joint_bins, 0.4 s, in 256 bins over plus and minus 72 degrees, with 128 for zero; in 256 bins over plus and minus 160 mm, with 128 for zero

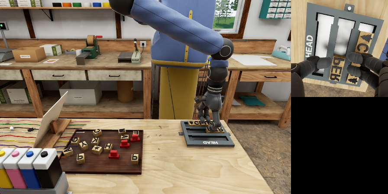R joints 99 -2 -114 102 -65 3 -9, 600 202 54, 0 0 -100, -93 -37 0, 34, tips 0 -29 159, 15 27 161, -15 28 160. Torso joints 721. Base. Camera 1360 93 554, -87 -23 -44, -25 97 0

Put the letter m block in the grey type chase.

137 142 123 139 133 132 86 53 128 129 128 128 127 127 128 128 128 128 128 128 128
